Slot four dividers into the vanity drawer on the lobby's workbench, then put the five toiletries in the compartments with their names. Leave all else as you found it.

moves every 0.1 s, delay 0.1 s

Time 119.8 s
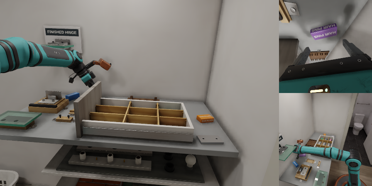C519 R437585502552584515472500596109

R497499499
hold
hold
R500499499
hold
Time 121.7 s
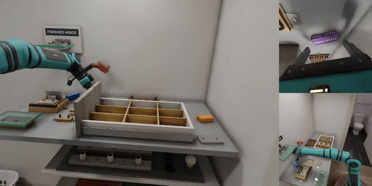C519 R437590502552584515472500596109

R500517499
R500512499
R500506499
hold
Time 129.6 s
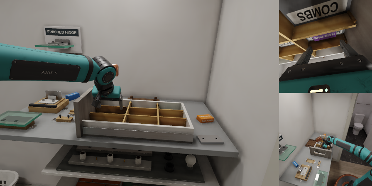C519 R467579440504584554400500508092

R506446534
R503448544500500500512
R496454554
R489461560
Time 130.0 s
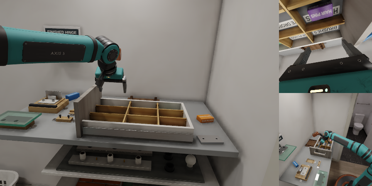C519 R469560454504585553400500508104

R479470563501497499500
R472478564501493500500
R466488561501486500500
R464496555501479500500
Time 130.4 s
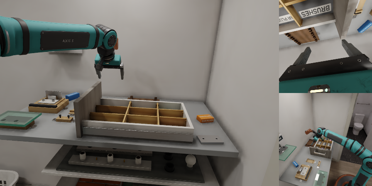C519 R463552472502585553400500503104

R464503546501472500500
R465507537501466500500
R466512529501463501500
R466515524501461501500
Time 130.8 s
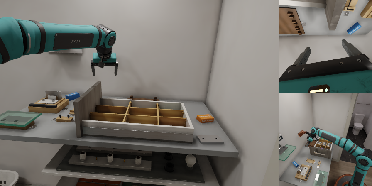C519 R451553487486585551404501473104

R464518520500461501500
R463521517500462501500
R458524516500464501500
R454526515500467501500
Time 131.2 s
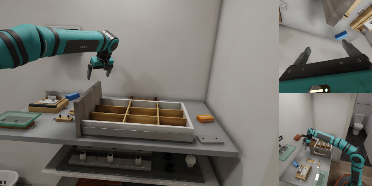C519 R440560494466585541424500435104

R447530515500472501500
R442532516500478501500
R437533517500485501500
R435532517500491500500
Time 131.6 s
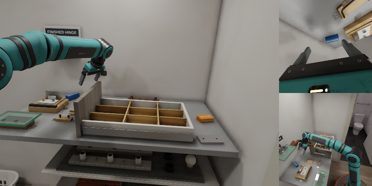C519 R423570500455584528447500415104

R440530515
R448527513
R462520509
R475514506
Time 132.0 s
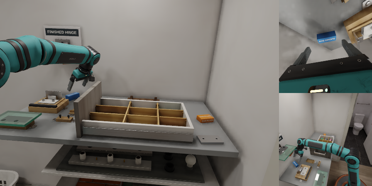C519 R403581506453585525452500412104

R487507502501500501500
hold
hold
hold
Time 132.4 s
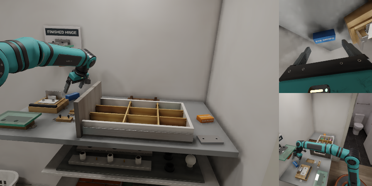C519 R400583507453584526452500412104

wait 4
R499501500
R498504500500501500500
R497509501500502500500
R496514502
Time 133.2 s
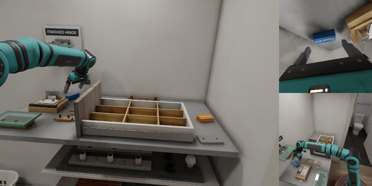C519 R400584507453584526452500412104

R495519502500502500500
R495522503500502500500
R495521502
R495519502
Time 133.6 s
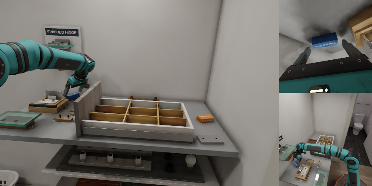C519 R398591508453584527449500414104

R496514501
R497510500
R498505500
hold
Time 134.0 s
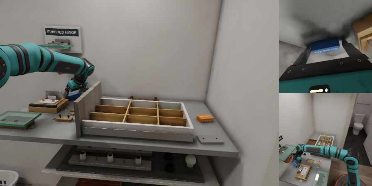C519 R397596508453584527449500414104

hold
R500499499500500500474
hold
hold
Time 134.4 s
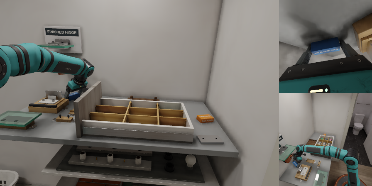C519 R397596509453584527449500414079

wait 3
R499495499
R500491499
R502483498
R507475496
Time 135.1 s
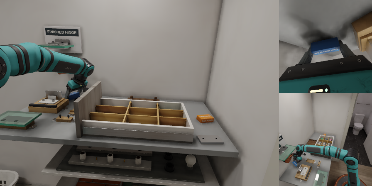C519 R397594509453584527449500414079

R517467493
R528460489
R541456485
R551454482
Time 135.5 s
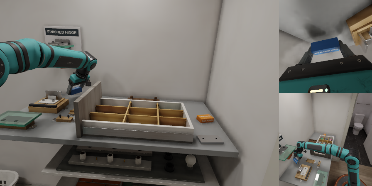C519 R403584506453584528449500414079

R559454481500501500500
R563455481500503500500
R565457481500506499500
R566460481500510499500
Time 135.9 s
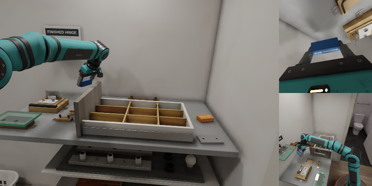C519 R422569501454584528448500415079

R567463479500515499500
R568466477500519500500
R568471471500522500500
R568475466500525500500
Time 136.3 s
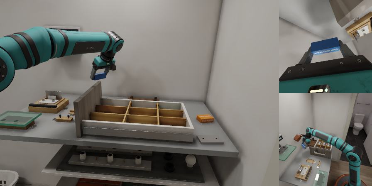C519 R447557493460584537432500427079

R566482460500526499500
R563488454500527499500
R560495448500526499500
R556501444500526499500
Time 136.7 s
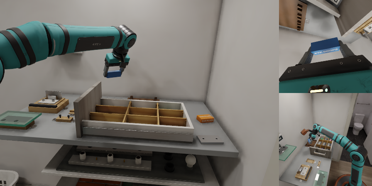C519 R466552481471584546415500447079

R553508441500525499500
R550515440499525499500
R547522439499524499500
R545528440499523499500
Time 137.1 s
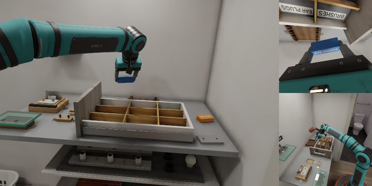C519 R484555462485584552404500472079

R542535443500522499500
R540540447500521499500
R534541456500518499500
R527539465499514499500
